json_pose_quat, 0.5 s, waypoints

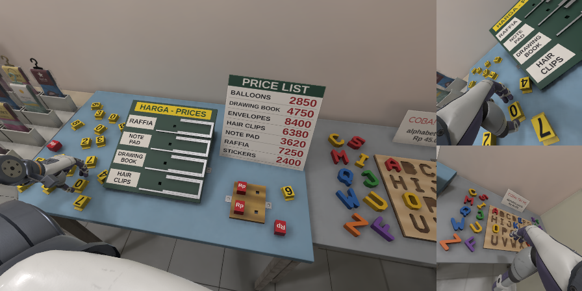R 470 -391 208, 0 0 -100, 98 -18 0, 96, tips 15 -12 123, 21 106 124, 4 106 125, -13 107 122, -28 104 102. L 265 604 32, 0 0 -100, -98 -21 0, 44, tips 15 -17 124, 24 -76 125, 7 -77 125, -10 -40 66, -22 -39 60. Base. Head 25 49. Camera 121 32 638, 59 27 -76, 42 -91 0
{"right": {"position": [0.470, -0.391, 0.208], "rotation": [0.002, 0.767, 0.642, -0.001], "gripper": 0.096, "thumb": [0.015, -0.012, 0.123], "index": [0.021, 0.106, 0.124], "middle": [0.004, 0.106, 0.125], "ring": [-0.013, 0.107, 0.122], "little": [-0.028, 0.104, 0.102]}, "left": {"position": [0.265, 0.604, 0.032], "rotation": [0.001, -0.777, 0.629, -0.001], "gripper": 0.044, "thumb": [0.015, -0.017, 0.124], "index": [0.024, -0.076, 0.125], "middle": [0.007, -0.077, 0.125], "ring": [-0.010, -0.040, 0.066], "little": [-0.022, -0.039, 0.060]}, "base": [0.000, 0.000, 0.000], "head": [0.432, 0.859]}

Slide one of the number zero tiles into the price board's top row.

{"left": {"position": [0.264, 0.604, 0.022], "gripper": 0.030, "thumb": [0.015, -0.023, 0.124], "index": [0.024, -0.069, 0.125], "middle": [0.007, -0.070, 0.125], "ring": [-0.011, -0.040, 0.066], "little": [-0.021, -0.039, 0.059]}, "head": [0.430, 0.859]}
